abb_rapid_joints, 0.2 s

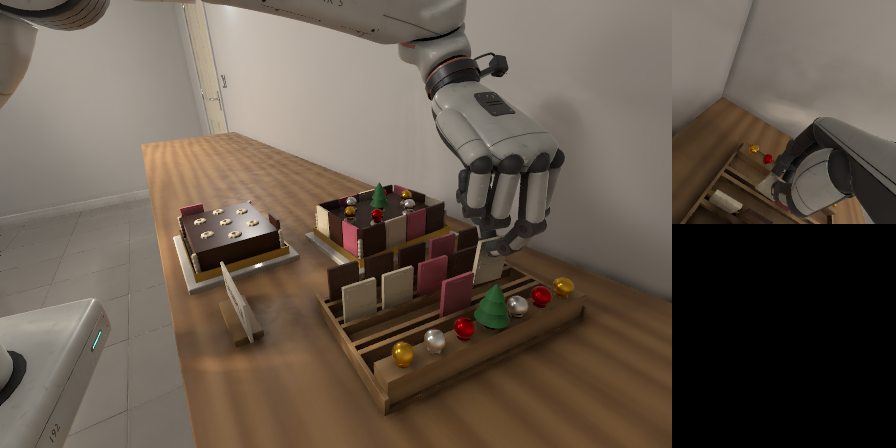R joints -2 39 65 -66 94 69, 750 -108 918, 0 0 -100, 5 -100 0, 2, tips 22 53 176, 34 77 178, 9 76 178, -14 57 90, -30 57 81. Torso joints 395. Camera 438 -406 1121, 27 87 -41, 94 -33 -6
MoveAbsJ [-2.0,38.7,64.8,-65.9,93.9,69.1], vmax, fine, tool0;
g_MoveTo 1.8;
Set_thumb [21.6,53.4,175.8];
Set_index [33.6,77.0,178.1];
Set_middle [8.7,75.9,177.6];
Set_ring [-14.2,56.9,89.5];
Set_little [-30.0,56.5,80.9];
Set_torso [395.4];

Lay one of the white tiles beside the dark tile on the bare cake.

MoveAbsJ [-3.2,39.4,57.7,-71.1,108.2,66.2], vmax, fine, tool0;
g_MoveTo 0.0;
Set_thumb [22.4,62.2,173.2];
Set_index [32.7,73.0,176.7];
Set_middle [8.3,72.1,175.8];
Set_ring [-14.2,57.5,85.4];
Set_little [-29.0,57.0,78.3];
